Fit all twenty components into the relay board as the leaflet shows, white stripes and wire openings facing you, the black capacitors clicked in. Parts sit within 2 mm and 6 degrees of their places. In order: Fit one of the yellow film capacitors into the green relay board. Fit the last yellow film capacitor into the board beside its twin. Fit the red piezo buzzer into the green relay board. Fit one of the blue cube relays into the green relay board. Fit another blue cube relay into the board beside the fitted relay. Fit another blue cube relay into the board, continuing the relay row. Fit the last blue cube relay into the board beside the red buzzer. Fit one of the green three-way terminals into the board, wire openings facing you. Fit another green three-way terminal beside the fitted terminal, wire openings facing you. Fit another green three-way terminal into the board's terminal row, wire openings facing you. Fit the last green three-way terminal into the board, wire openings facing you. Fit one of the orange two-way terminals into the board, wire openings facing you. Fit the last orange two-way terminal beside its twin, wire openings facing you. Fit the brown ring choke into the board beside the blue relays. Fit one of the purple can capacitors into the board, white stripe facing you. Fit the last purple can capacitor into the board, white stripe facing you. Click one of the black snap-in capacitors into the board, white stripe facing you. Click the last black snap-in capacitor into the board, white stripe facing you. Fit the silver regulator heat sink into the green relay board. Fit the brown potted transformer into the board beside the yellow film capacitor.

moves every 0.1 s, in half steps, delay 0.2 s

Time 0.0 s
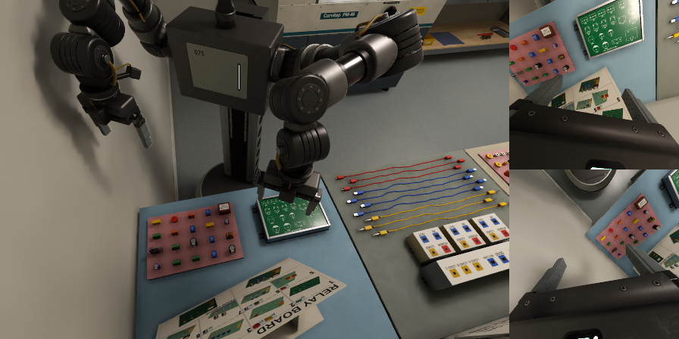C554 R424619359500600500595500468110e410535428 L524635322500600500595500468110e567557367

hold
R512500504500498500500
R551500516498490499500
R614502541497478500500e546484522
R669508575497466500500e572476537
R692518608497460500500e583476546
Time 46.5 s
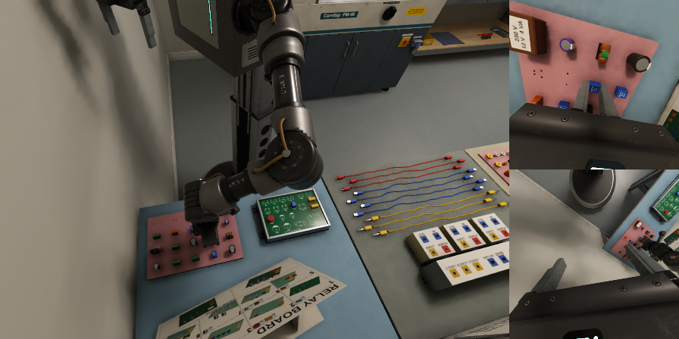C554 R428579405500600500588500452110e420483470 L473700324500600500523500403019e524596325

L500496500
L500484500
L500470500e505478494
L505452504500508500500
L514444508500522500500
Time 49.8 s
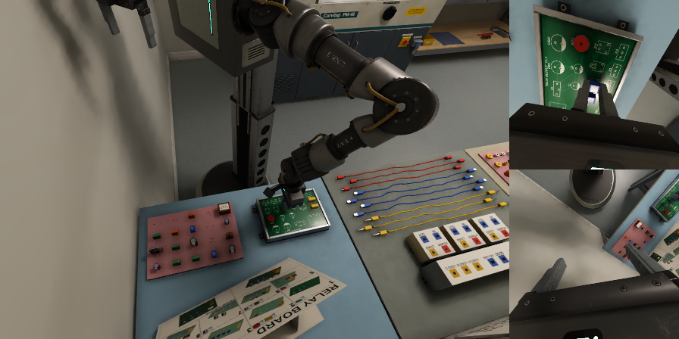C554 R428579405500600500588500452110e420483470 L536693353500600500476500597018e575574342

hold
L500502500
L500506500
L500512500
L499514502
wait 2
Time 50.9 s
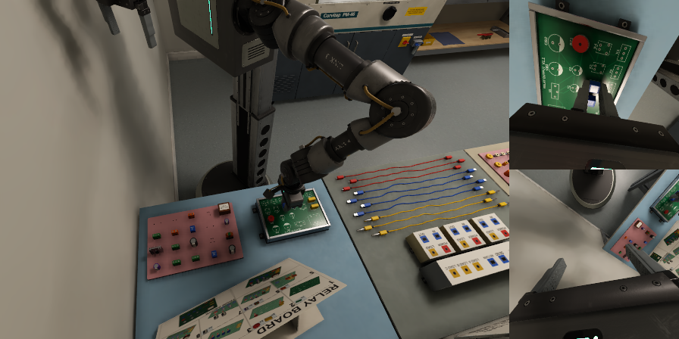C554 R428579405500600500588500452110e420483470 L536695353500600500477500597019e574575341

hold
hold
L500496500
L500486500
L500472500
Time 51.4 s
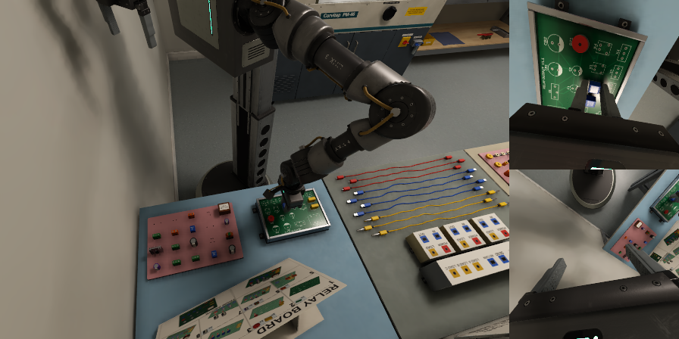C554 R428579405500600500588500452110e420483470 L536695353500600500477500597023e574575341

L498458499
L494456498500500500505
L483468490
L467486477
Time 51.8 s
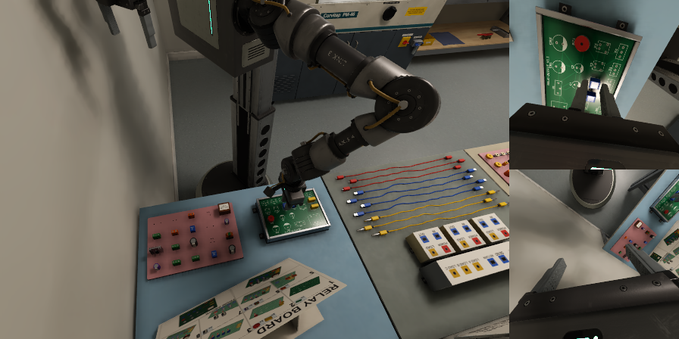C554 R428579405500600500588500452110e420483470 L536689352500600500477500597023e577571344

L448498463
L433502452
L421502445
L415500443e433528457
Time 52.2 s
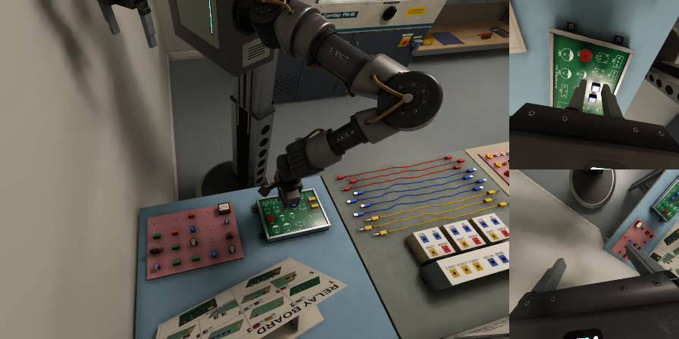C554 R428579405500600500588500452110e420483470 L530686349500600500477500597028e575573342

L413498442e425522456
L415498440e426516459
L416500442
L416500442
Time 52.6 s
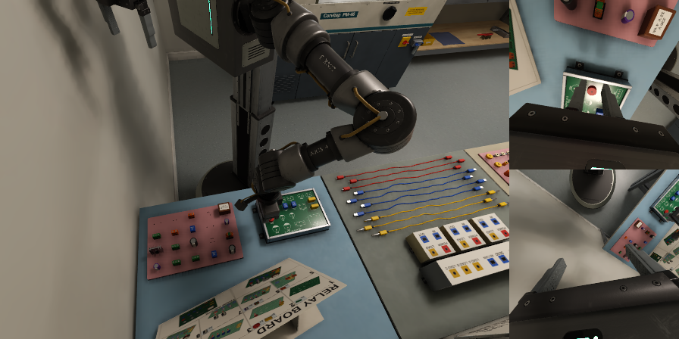C554 R428579405500600500588500452110e420483470 L513686337500600500477500597028e562578334

L415500440
L416500442
L420502447
L426506452
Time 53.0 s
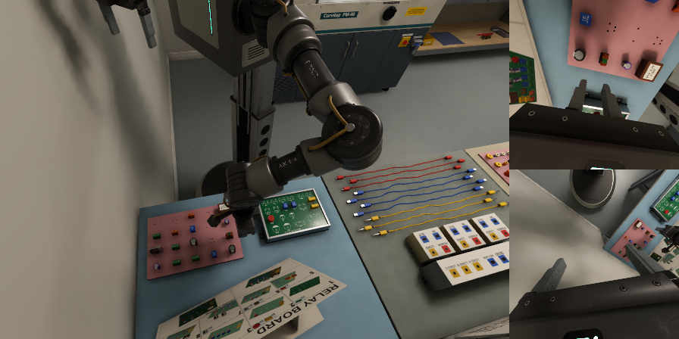C554 R428579405500600500588500452110e420483470 L496686325500600500477500597028e546582327

L440516460
L454524468
L470524477
L481516486
